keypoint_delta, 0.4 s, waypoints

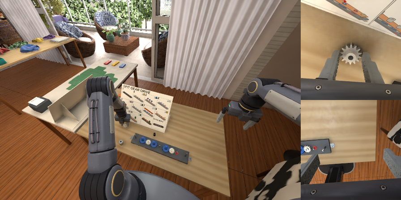R 400 476 312, 0 100 0, 94 0 -35, 110. L -207 792 509, 0 100 0, 99 0 -12, 38. Base. Camera 1598, 0 71 71, 100 0 0

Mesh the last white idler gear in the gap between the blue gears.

R500500500500500500500500500 L500500500463500504538500495 B500500500
